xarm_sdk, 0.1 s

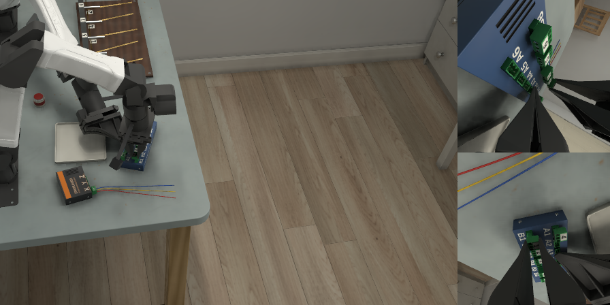R 384 -321 51, 7 25 -97, -94 35 2, 14. L 371 -257 36, 30 -83 -47, 23 -42 88, 0. Camera 279 -1362 1248, 21 63 -75, 97 -22 9
right.set_servo_cartesian([384.5, -320.9, 50.6, 178.5, 14.9, -111.0])
right.set_gripper_position(157)
left.set_servo_cartesian([371.3, -256.8, 36.4, 118.4, 3.6, 21.8])
left.set_gripper_position(0)

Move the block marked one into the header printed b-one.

right.set_servo_cartesian([384.5, -320.9, 48.2, 178.6, 14.8, -111.0])
right.set_gripper_position(43)
left.set_servo_cartesian([371.3, -256.7, 36.5, 118.4, 3.6, 21.8])
